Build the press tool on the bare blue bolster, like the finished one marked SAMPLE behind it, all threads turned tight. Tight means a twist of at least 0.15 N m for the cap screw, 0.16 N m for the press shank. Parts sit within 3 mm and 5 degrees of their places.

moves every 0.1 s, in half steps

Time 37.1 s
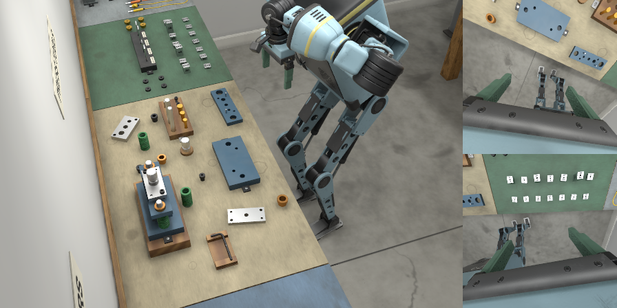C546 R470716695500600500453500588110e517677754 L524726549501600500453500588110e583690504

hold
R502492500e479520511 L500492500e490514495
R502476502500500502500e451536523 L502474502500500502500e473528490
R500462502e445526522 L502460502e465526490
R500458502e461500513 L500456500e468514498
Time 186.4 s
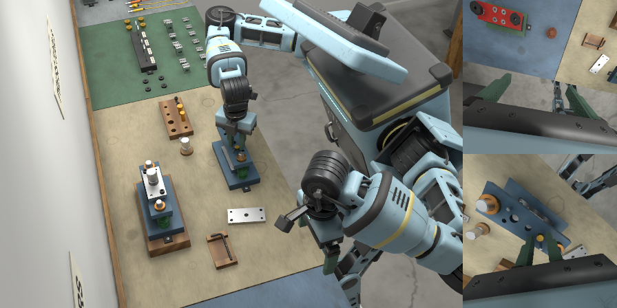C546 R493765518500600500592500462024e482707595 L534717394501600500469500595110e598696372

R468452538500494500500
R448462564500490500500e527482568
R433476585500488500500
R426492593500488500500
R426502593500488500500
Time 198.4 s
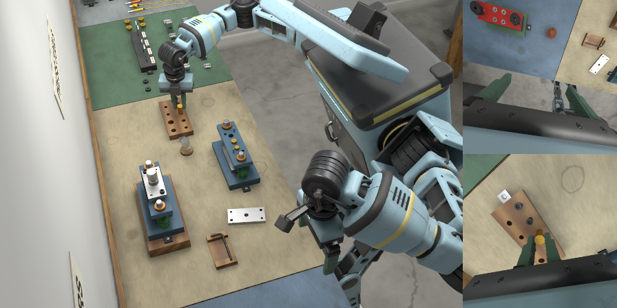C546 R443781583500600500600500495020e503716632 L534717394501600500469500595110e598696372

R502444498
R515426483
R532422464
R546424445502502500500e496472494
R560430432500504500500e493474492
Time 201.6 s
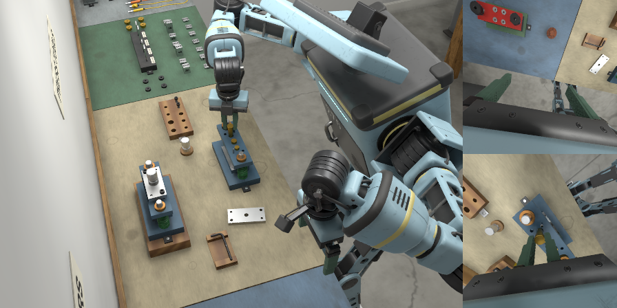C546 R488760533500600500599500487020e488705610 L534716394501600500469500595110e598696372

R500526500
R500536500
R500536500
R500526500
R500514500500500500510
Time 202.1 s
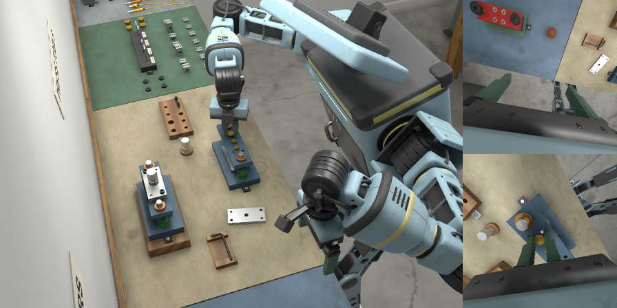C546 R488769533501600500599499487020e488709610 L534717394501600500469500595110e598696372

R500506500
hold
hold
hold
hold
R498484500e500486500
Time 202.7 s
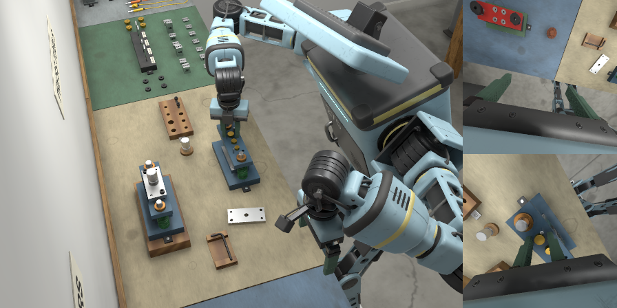C546 R488769533501600500599499487030e488710610 L534717394501600500469500595110e598696372

R500466496500498500535e500476496
R503450480500484500500
R507444459500466500500
R510454437500446500500
R511468419500430500500
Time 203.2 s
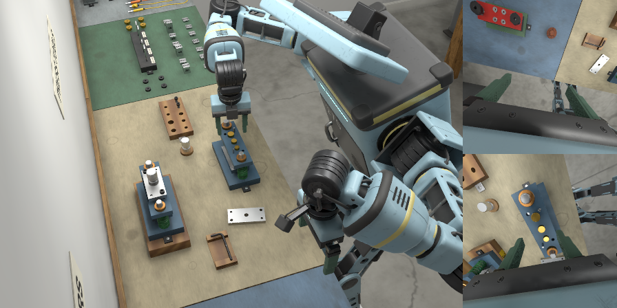C546 R490756522500600500598500518065e485703602 L534716394501600500469500595110e598696372

R514482411500424500500
R514494409500422500500e480492405
R514502409500422500500
R514510409500422500500
R514520411498424500500
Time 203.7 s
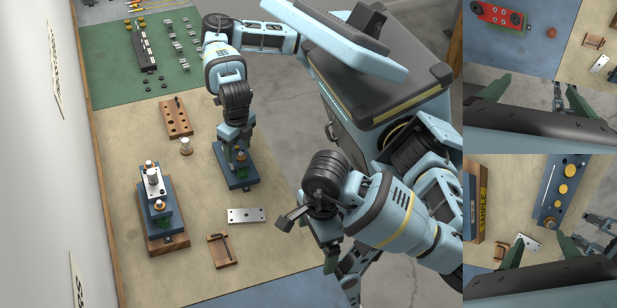C546 R494756498501600500561499579065e480703576 L534717394501600500469500595110e598696372

R514528413498426500500
R512540415498428500500
R513554419500430500500
R511574427498438502500e511536427
R508588439498452502500
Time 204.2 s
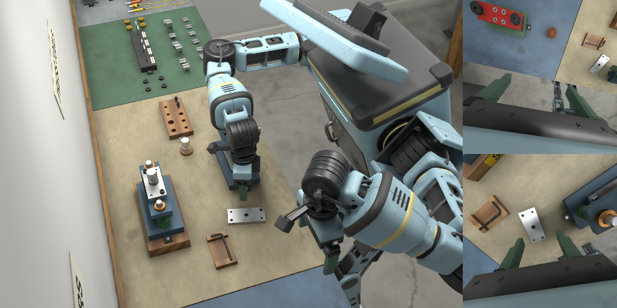C546 R498771476500600500503500600065e482711553 L534717393501600500469500595110e598696372

R505588462498472500500
R503578482
R500554496
R498530500
R498512500
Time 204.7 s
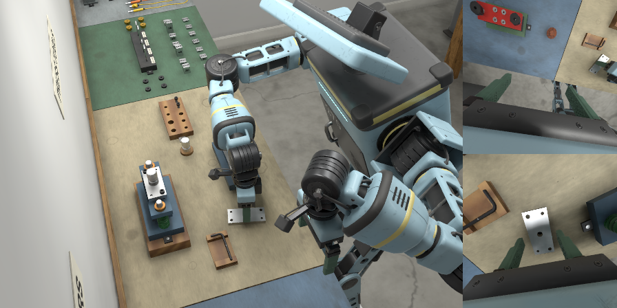C546 R499786472500600499495501600065e484720548 L534716394501600500469500595110e598696372

hold
hold
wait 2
R502518500
R502536500502500502500
R502536500
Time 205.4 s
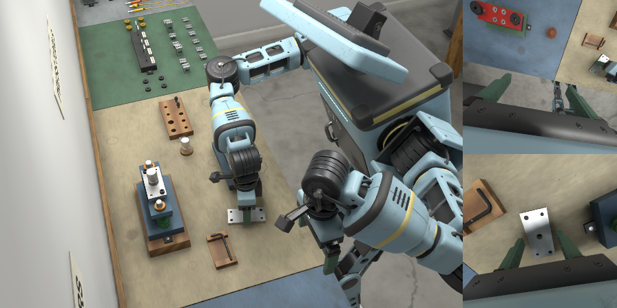C546 R499790472500600500495500600065e484723547 L534717394501600500469500595110e598696372

R500524500
R500512500
hold
hold
R500500500500500500460
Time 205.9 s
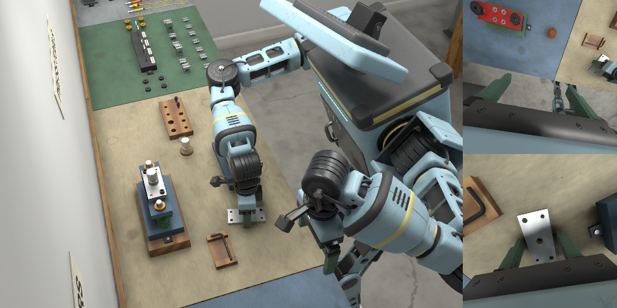C546 R499794472500600500495500600065e484724547 L534716394501600500469500595110e598696372

R500500500500500500460
R500500500500500500460
R500500500500500500490
R500500500500500500490
R500500500500500500490
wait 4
R500480500
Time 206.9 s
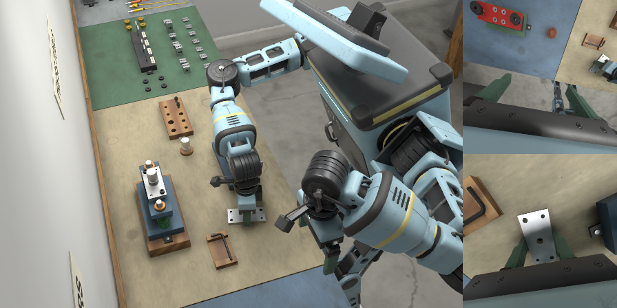C546 R499793472500600500495500600050e484724547 L534717394501600500469500595110e598696372

R500456502500502500500
R499420508500506500500
R499396520500512500500
R495392540500528500500
R492404557500542500500
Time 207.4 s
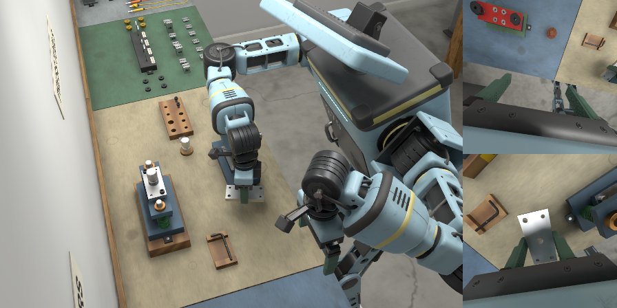C546 R498771479500600500510500599050e482713552 L534716393501600500469500595110e598696372

R491418571500552500500
R489432579500560500500e491458579
R488446587500564500500e496464588
R488456591500566500500e500472592
R488466593500568500500e506476594
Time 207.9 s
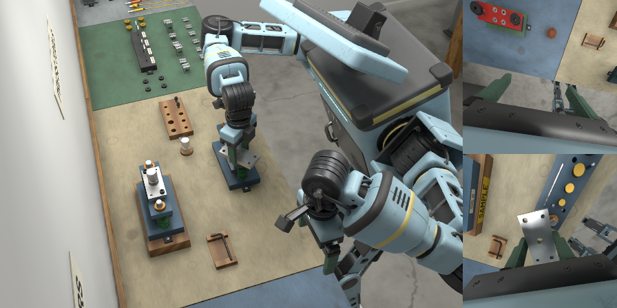C546 R495756501499600500563500578050e480703574 L534717394501600500469500595110e598696372

R488480595500568498500
R486490595500568500500
R486504593500566500500
R489520573500550500500
R493532551502532500500
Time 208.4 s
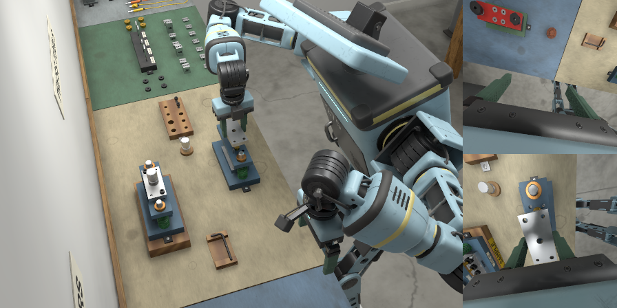C546 R491757524500600500594500533050e484703599 L534716394501600500469500595110e598696372

R498528526502514500500
R499518508500504500500
R500506500
hold
hold
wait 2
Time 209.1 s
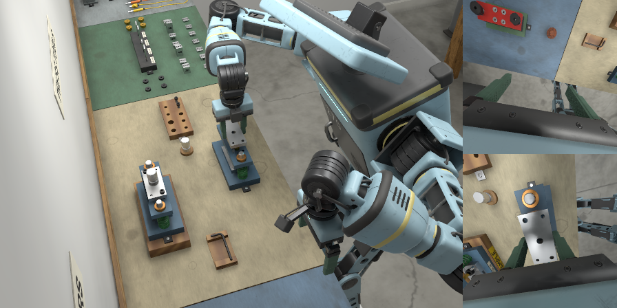C546 R491761526500600500595500530050e485706603 L534716394501600500469500595110e598696372

R500510498
R500520498500498500500
R500520500
R500512500
R500506500
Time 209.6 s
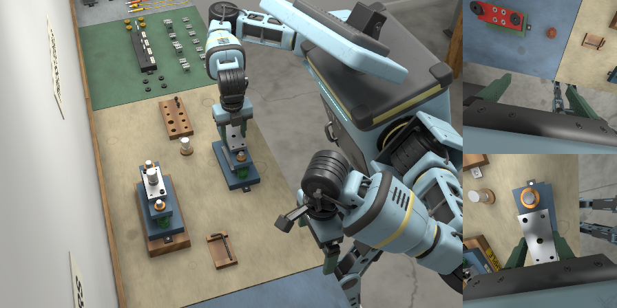C546 R491765526500600500595500531050e484708602 L534716394501600500469500595110e598696372

hold
hold
R500502500e500496502
R500508500500500500510e500496502
hold
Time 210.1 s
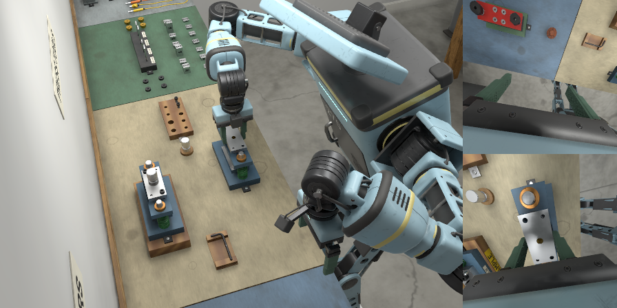C546 R491766526500600500595500530057e484708602 L534716394501600500469500595110e598696372

hold
hold
hold
hold
R500482500
R498462502500500500465
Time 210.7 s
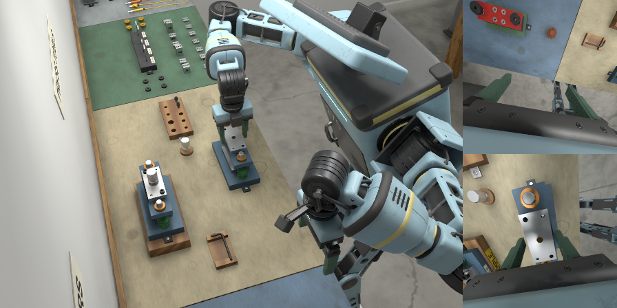C546 R491764526500600500595500531060e484707602 L534717394501600500469500595110e598696372

R485454519500496500500
R473458540500490500500
R454470563500482500500
R439484582500476500500
R432498593500476498500
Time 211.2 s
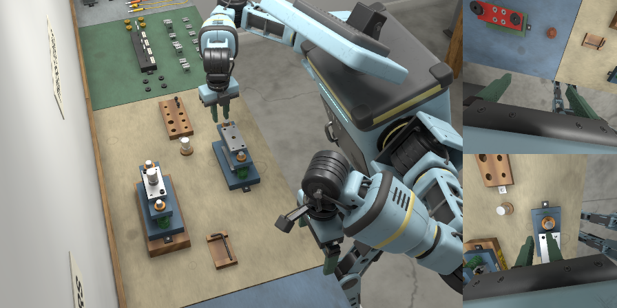C546 R479756541500600500590500544025e490706615 L534717394501600500469500595110e598696372

R432508595500474500500e545510567
R432514593500474500500
R432518593500474500500
R434524593502476500500
R434526591500476502500
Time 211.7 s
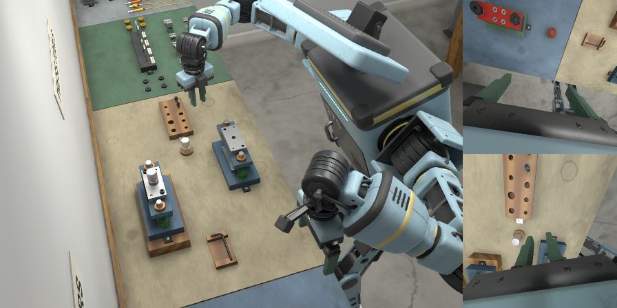C546 R460761566500600500577500563025e501710630 L534717394501600500469500595110e598696372

R434530589500476502500
R436536588502476500500
R438544586502476500500
R441550578500478502500e507510508
R456550559500484502500e502506502
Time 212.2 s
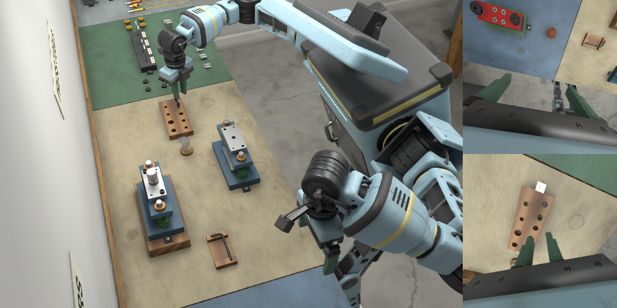C546 R443772588500600500562500578025e505714634 L534717394501600500469500595110e598696372

R472546538500492502500
R485534517
R496524506
R498508498
hold
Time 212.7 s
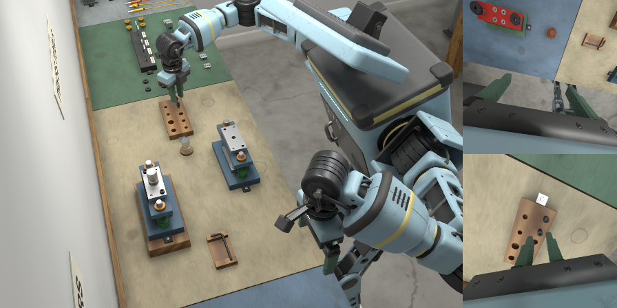C546 R440779592500600500561500579025e505715634 L534717394501600500469500595110e598696372

hold
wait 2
R502518500
R502534500
R502534502500498498500
R500522500
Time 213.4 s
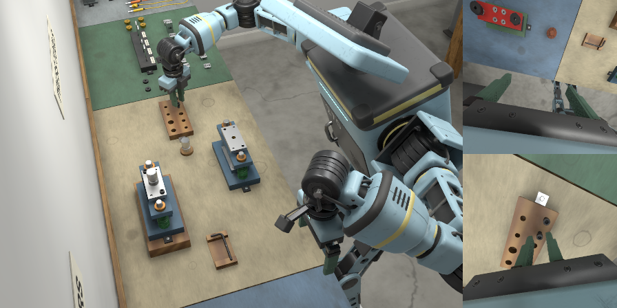C546 R441784592500600500560500580025e505717634 L534717394501600500469500595110e598696372

R500512500500500500500
R500504500
hold
R500500500500500500475
hold
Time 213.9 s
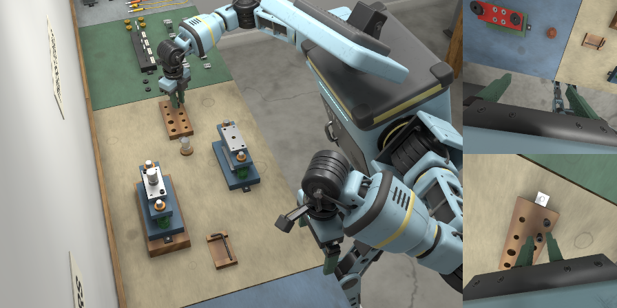C546 R441786592500600500560500580022e504718634 L534716394501600500469500595110e598695372

hold
hold
hold
hold
R500472500
R502444496500498500500
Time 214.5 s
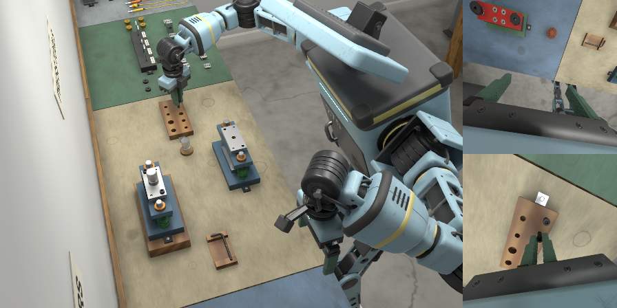C546 R441782592500600500560500580011e505717634 L534717394501600500469500595110e598696372

R513432481500486500500
R528434464500472500500
R541440447500454500500
R548448435500440500500
R551454426500434500500e491480493
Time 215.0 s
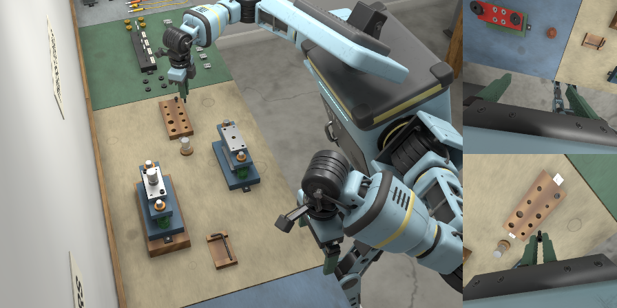C546 R450765579499600500525500597011e505713634 L534717394501600500469500595110e598696372

R553458426500432498500
R555462426500432498500
R553464422500432500500
R555470422500434500500
R555472422500434498500
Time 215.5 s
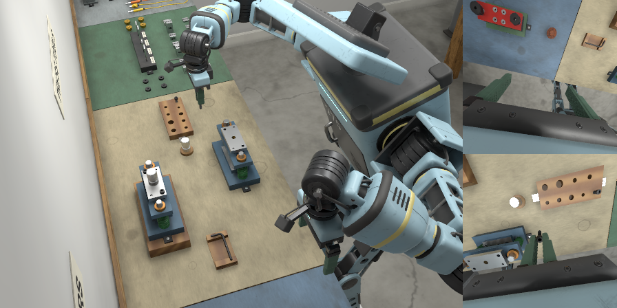C546 R466756559499600500462500593011e500709629 L534716394501600500469500595110e598696372

R555474422500432498500e469480460
R555474422500432500500
R557476422500432500500
R557482422500432498500
R557482420500432498500
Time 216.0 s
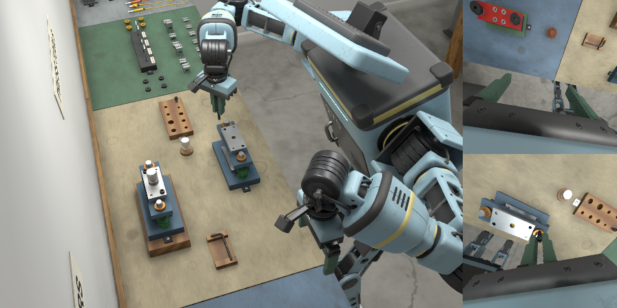C546 R481749537500600500414500551011e491704615 L534717394501600500469500595110e598696372

R557486420500432498500e465484430
R557492422498432500500e469486428
R555500424498434500500e473488424
R546512435500450500500e477498429
R535522452500468500500
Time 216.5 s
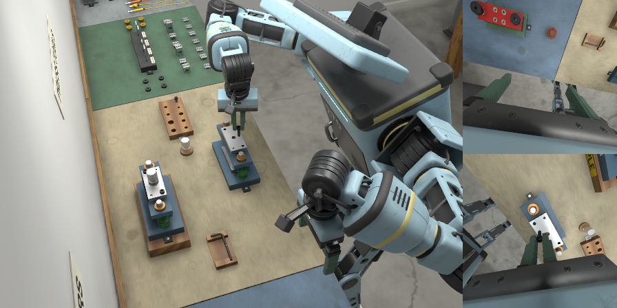C546 R496749518500600500400500497011e483701595 L534716393501600500469500595110e598696372

R520526475500484498500
R505520492
R500510498
hold
R500500500
hold
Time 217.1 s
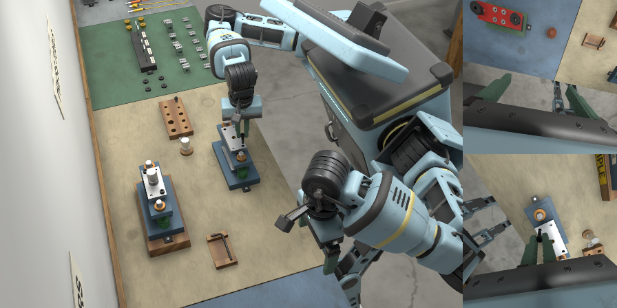C546 R497753516501600500400501493011e482704591 L534717394501600500469500595110e598696372

hold
R500512502498500502500
R500522502498502502500
R498522502
R498518500
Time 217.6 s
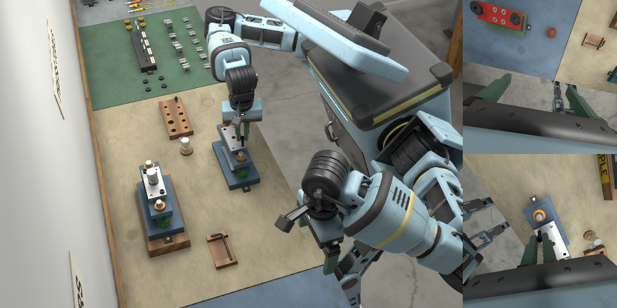C546 R497757516500600499400500494011e482706592 L534717394501600500469500595110e598696372

R500510500
hold
hold
hold
R500512500
R500524500
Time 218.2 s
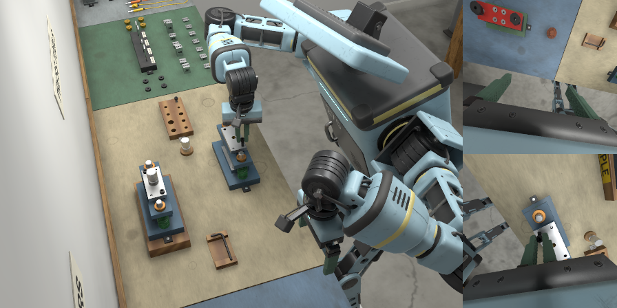C546 R497759516500600499400500494011e482707592 L534716394501600500469500595110e598696372

R500524500
R498516500
R500508500
hold
hold
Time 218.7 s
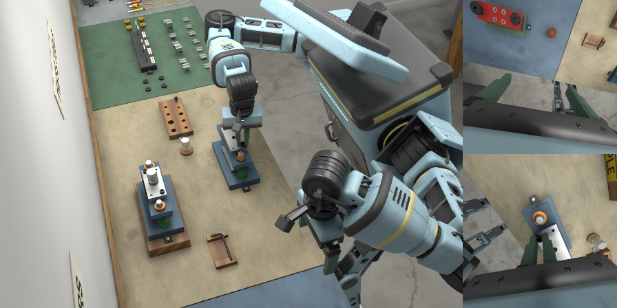C546 R497762516500600499400500494011e481709592 L534716394501600500469500595110e598696372

R500504500500546500500
R500504500500592500500e500492500
R498502500500610500500
R498502500498612500500
R498502500498612500500
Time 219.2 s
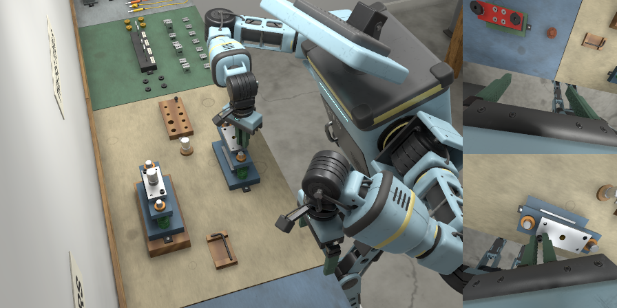C546 R498762516499600499429500570011e482708592 L534717394501600500469500595110e598696372

R498502500498612500500e500494502
R498502500500614498500
R498502500500614498500
R498502502500612500500e502490502
R498502502498612500500
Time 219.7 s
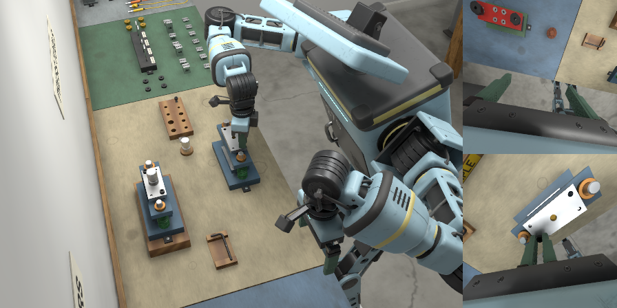C546 R498762516500600499525501597011e482706592 L534716393501600500469500595110e598696372

R498502502498614500500
R498502502500614500500e500492500
R498502502500612500500
R498502502500612500500
R498502502500612500500e500492504
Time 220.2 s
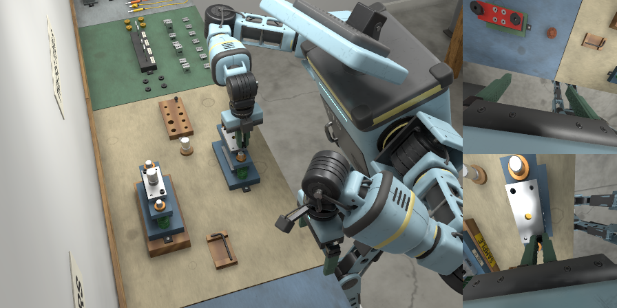C546 R498762516500600499596501527011e482705592 L534717393501600500469500595110e598696372

R498502502500612500500
R498502502500614500500
R498502504500614500500e502490502
R500502502500612498500
R500502502500612498500
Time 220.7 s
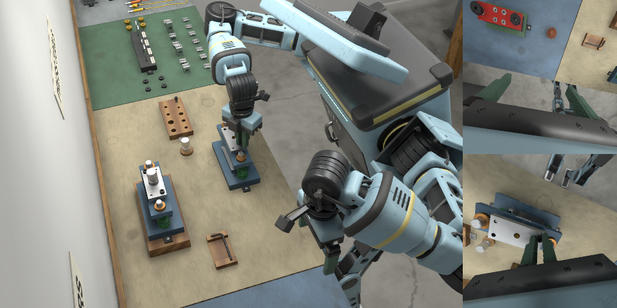C546 R497762516500600499571500430011e482702592 L534716394501600500469500595110e598696372

R500502502500612500500e500490504
R500502502500612500500
R500502502500612500500
R500500502498612500500e502492504
R500500502498612498500
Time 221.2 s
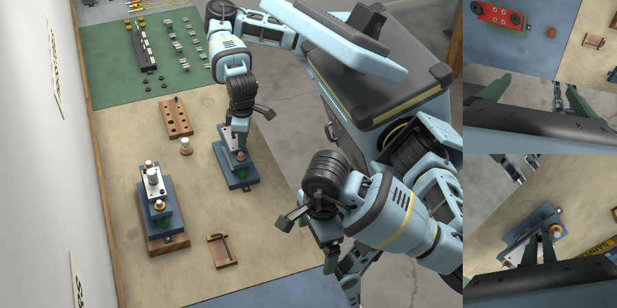C546 R497762516499600499475499403011e482700592 L534716394501600500469500595110e598696372

R500500502498612498500e504486500
R500500500500610500500
R500500500500604500500
R500500500500566500500
hold
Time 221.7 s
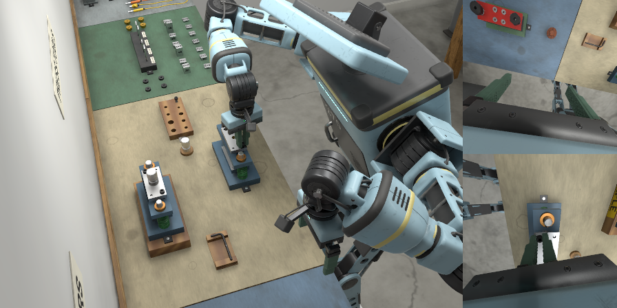C546 R497763516500600500413499451011e483698592 L534717394501600500469500595110e598696372

hold
R500500500500500500500
R500500500500500500510
R500500500500500500508
hold
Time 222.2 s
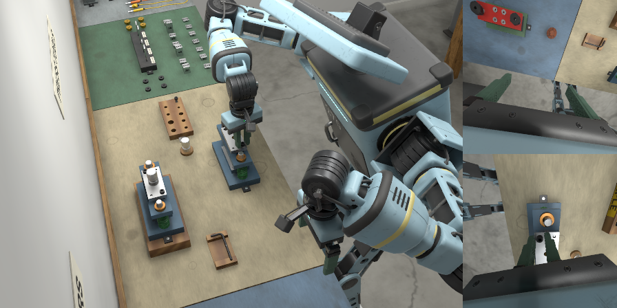C546 R497763516500600499413499451019e483698592 L534716394501600500469500595110e598696372

hold
R500500500500498500500
R500500500500484500500
R500500500500466500500
R500500500500436500500
R500500500500406500500e500502502
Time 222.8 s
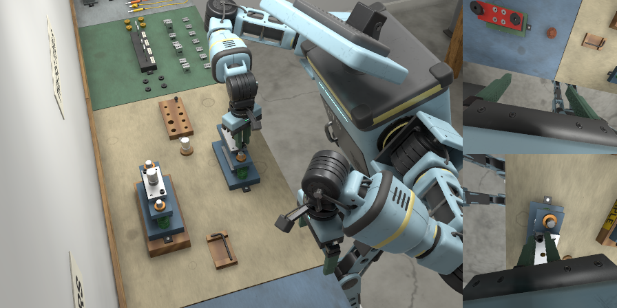C546 R497763516500600499429499429019e483699592 L534716394501600500469500595110e598696372

R500500500500394500500
R500498500500392500500
R500500500500392500500
R500500500500392502500e500506496
R500500500502392502500
